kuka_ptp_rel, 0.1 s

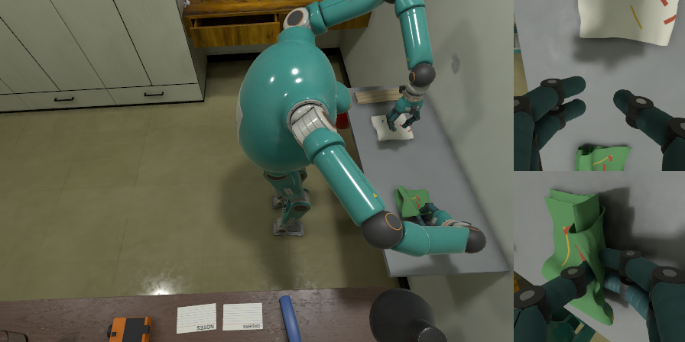R joints 50 83 -62 79 -43 68 -101, 423 -381 867, 0 65 -76, 0 -76 -65, 0, tips 0 -9 145, 12 7 146, -12 7 146. L joints 126 26 -107 97 -64 57 84, 393 -60 971, 6 -2 -100, 100 1 6, 24, tips 0 21 145, 12 -20 147, -12 -20 146. Torso joints 482. Base. Camera -124 -782 1840, -3 53 -85, 100 -2 -5

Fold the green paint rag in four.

R: GRIP(11.5)
R: SET_thumb({thumb_x 0.0, thumb_y -12.1, thumb_z 3.0})
R: SET_index({index_x 0.0, index_y 10.0, index_z 2.0})
R: SET_middle({middle_x 0.0, middle_y 11.0, middle_z 2.0})
L: GRIP(24.5)
